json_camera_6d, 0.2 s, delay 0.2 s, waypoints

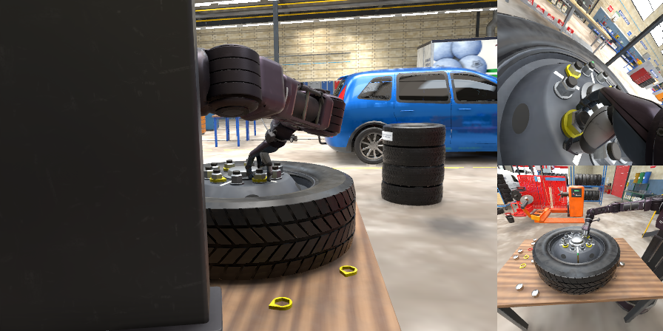R 34 34 1213, 4 99 17, -78 -7 62, 51, tips 12 7 104, 20 71 105, 6 71 105, -8 35 50, -18 33 46. Base. Camera 463, -3 -98 -17
{"arm": {"position": [0.034, 0.034, 1.213], "rotation": [-0.627, 0.153, -0.764, -0.778, -0.075, 0.624], "gripper": 0.051, "thumb": [0.012, 0.007, 0.104], "index": [0.020, 0.071, 0.105], "middle": [0.006, 0.071, 0.105], "ring": [-0.008, 0.035, 0.050], "little": [-0.018, 0.033, 0.046]}, "base": [0.000, 0.000, 0.000]}

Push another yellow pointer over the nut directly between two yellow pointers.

{"arm": {"position": [0.033, 0.020, 1.211], "rotation": [-0.617, 0.157, -0.771, -0.786, -0.073, 0.614], "gripper": 0.050, "thumb": [0.012, 0.007, 0.104], "index": [0.020, 0.071, 0.105], "middle": [0.006, 0.071, 0.105], "ring": [-0.008, 0.035, 0.054], "little": [-0.018, 0.033, 0.047]}, "base": [0.000, -0.001, 0.000]}
